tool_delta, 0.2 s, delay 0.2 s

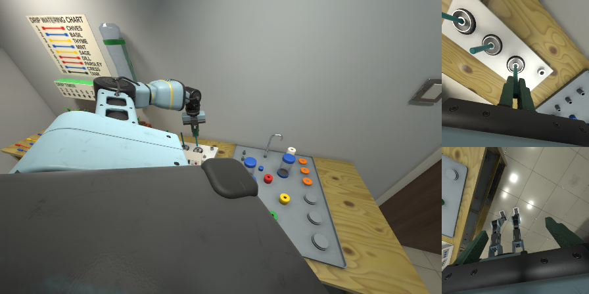R 293 260 -139, 0 100 0, 41 0 -91, 110. L -137 451 665, -1 100 0, 98 1 22, 9. Base. Head 66 39. Camera 608, 0 63 77, 100 0 0

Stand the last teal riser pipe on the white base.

R500500500 L499501510499500500497
